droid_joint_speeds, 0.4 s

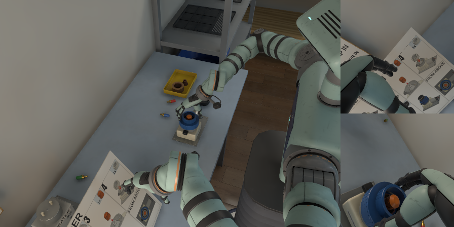R joints 52 59 -63 124 59 -78 82, 431 -144 101, -1 -1 -100, 94 35 -1, 69, tips 14 -1 105, 20 81 106, 5 80 105. L joints -6 110 21 132 102 -70 74, 382 325 309, 0 0 -100, -100 0 0, 81, tips 13 10 103, 18 -89 104, 3 -90 105. Torso joints 315. Base. Camera 169 637 990, 28 -63 -73, -93 -37 -4

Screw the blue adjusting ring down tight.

[0.34, 0.18, -0.29, -0.56, 1.66, 1.10, -3.41, 0.15, 0.000, 0.000, 0.000, -0.001, -0.002, 0.000, 0.001, -0.003, 0.000, 0.00, 0.01, 0.00, 0.00, 0.00, 0.01, 0.00, 0.00, 0.000, 0.000, 0.000, 0.000, 0.000, 0.000, 0.000, 0.000, 0.000, 0.000, 0.000, 0.000, 0.000]
